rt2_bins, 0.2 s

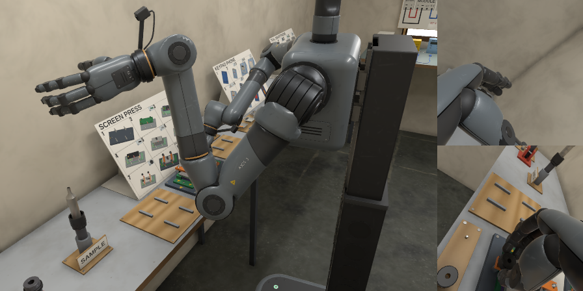R 428 -27 864, 0 0 -100, 33 95 0, 23, tips 14 27 123, 25 66 124, 6 67 124, -14 43 56. L 485 432 1346, 98 6 -17, 9 -98 16, 96, tips 17 13 122, 29 -106 123, 6 -107 125, -18 -107 121. Base. Camera -34 920 1545, 34 -81 -48, -93 -37 -3

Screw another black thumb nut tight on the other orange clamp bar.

0 128 128 128 128 128 128 195 128 128 128 128 128 128 128 128 128 128 128 128 128 128 128 128 128 128 0 128 128 128 128 128 128 128 128 128 128 128 128 128 128 128
